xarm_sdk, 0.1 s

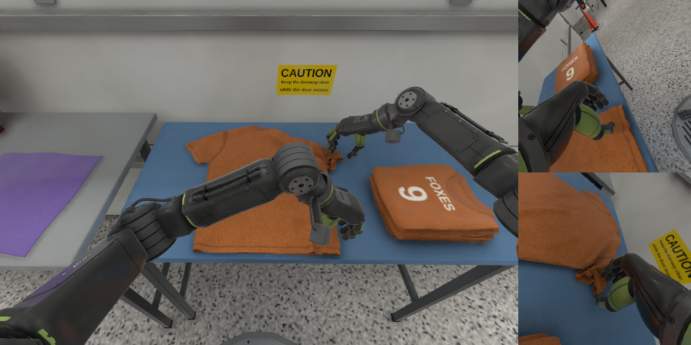R 626 -249 800, 8 3 -100, 49 87 6, 36, tips 15 21 125, 21 73 125, 4 72 125, -13 73 121, -28 75 109. L 347 -162 811, 0 1 -100, -7 100 1, 36, tips 15 -21 124, 21 -72 125, 4 -72 125, -13 -73 121, -28 -75 109. Base. Head 0 47. Camera 103 -2 1270, 68 0 -73, 0 -100 0
right.set_servo_cartesian([626.4, -249.3, 799.9, 176.3, 2.9, 150.6])
right.set_gripper_position(320)
right.move_thumb(15.5, 21.3, 124.5)
right.move_index(21.3, 72.5, 125.3)
right.move_middle(3.9, 72.4, 125.5)
right.move_ring(-12.7, 72.9, 121.3)
right.move_little(-27.7, 75.0, 108.9)
left.set_servo_cartesian([346.9, -162.0, 811.2, 179.2, -0.1, -176.0])
left.set_gripper_position(322)
left.move_thumb(14.8, -20.9, 124.3)
left.move_index(20.7, -72.1, 125.0)
left.move_middle(4.3, -72.4, 125.1)
left.move_ring(-12.7, -72.9, 121.2)
left.move_little(-27.8, -74.8, 109.1)
base.move(0.0, 0.0, 0.0)
head.move(0.1, 46.9)

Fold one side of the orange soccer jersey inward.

right.set_servo_cartesian([626.8, -248.9, 792.3, 176.4, 2.8, 151.0])
right.set_gripper_position(317)
right.move_thumb(15.3, 20.7, 124.6)
right.move_middle(3.8, 72.4, 125.6)
right.move_ring(-12.6, 73.3, 121.2)
right.move_little(-27.5, 75.2, 108.7)
left.set_servo_cartesian([344.0, -167.6, 799.3, 179.0, -0.2, -176.8])
left.set_gripper_position(325)
left.move_thumb(14.8, -20.6, 124.3)
left.move_index(20.7, -72.4, 124.9)
left.move_middle(4.4, -73.0, 124.9)
left.move_ring(-12.6, -72.4, 121.2)
left.move_little(-27.8, -74.8, 109.0)
head.move(0.0, 47.0)
